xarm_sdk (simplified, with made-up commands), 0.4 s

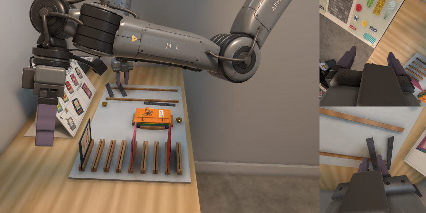R 218 -515 884, -1 -10 -99, 100 -8 0, 29. L 635 266 1177, 25 28 -93, -12 -94 -31, 94. Base. Camera 657 779 1496, -39 -78 -48, -90 43 4
right.set_servo_cartesian([218.2, -515.0, 884.2, -180.0, 5.8, 85.2])
right.set_gripper_position(260)
left.set_servo_cartesian([634.7, 266.1, 1177.0, -161.5, -11.7, -10.9])
left.set_gripper_position(850)
base.move(0.0, 0.0, 0.0)

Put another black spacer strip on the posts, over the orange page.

right.set_servo_cartesian([218.2, -514.5, 880.7, -179.9, 5.8, 85.4])
left.set_servo_cartesian([634.7, 265.9, 1176.9, -161.5, -11.7, -10.9])
base.move(0.0, 0.2, 0.0)
